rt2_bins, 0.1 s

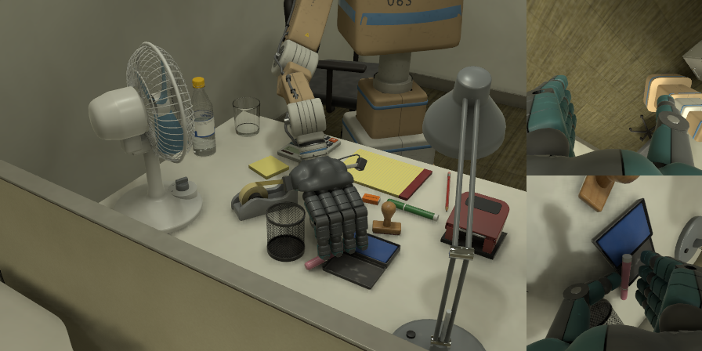R 758 -420 25, 52 8 -85, 84 14 53, 32, tips 0 -1 174, 43 57 184, 14 57 184, -14 57 184, -43 57 184. L 472 701 325, 0 0 -100, 0 -100 0, 156, tips 0 97 180, 43 -93 183, 14 -93 183, -14 -93 183, -43 -93 183. Camera 1710 -717 815, -84 14 -53, 18 98 -3

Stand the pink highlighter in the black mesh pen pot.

0 128 128 128 128 128 128 211 128 128 128 128 126 128 128 126 128 128 126 128 128 126 128 128 128 128 128 128 128 0 128 128 128 128 128 128 128 128 128 128 128 128 128 128 128
